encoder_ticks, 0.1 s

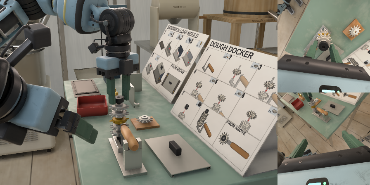R joints 101 35 -33 120 -89 88 10, 466 -85 235, 26 71 -65, 92 -38 -5, 110. L joints -11 143 41 92 -53 77 167, 541 285 146, 0 0 -100, 74 67 0, 39. Torso joints 345. Camera 589 -498 434, 1 94 -33, 100 -1 -1
3202,2449,1674,3415,1034,3051,2166,110,1927,3675,2517,3095,1446,2921,3943,39,345

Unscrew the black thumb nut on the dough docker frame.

3202,2449,1674,3415,1033,3051,2166,110,1904,3653,2558,3094,1421,2942,3763,39,345
